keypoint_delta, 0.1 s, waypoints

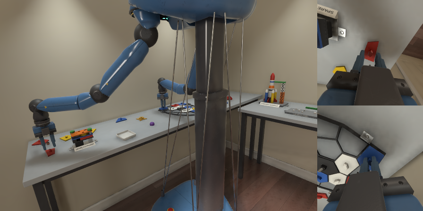R 14 407 1449, 0 100 0, -99 0 16, 12. L -623 402 813, 1 100 0, -76 1 -65, 34. Base. Camera 445, -2 26 96, 100 8 0

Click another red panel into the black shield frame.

R501500500487501502510500498 L501502500499500500499500500 B500500500
